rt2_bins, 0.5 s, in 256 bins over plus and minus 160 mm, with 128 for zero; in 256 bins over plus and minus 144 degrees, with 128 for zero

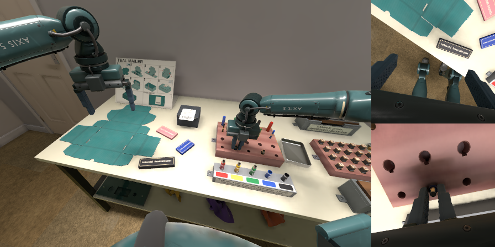R 455 -301 66, 0 0 -100, -39 -92 0, 15. L 506 139 281, 0 0 -100, 0 -100 0, 110. Base. Camera 113 -16 514, 76 -14 -64, -19 -98 0

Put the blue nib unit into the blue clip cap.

0 128 128 136 128 128 128 255 128 128 128 128 128 128 0 128 128 128
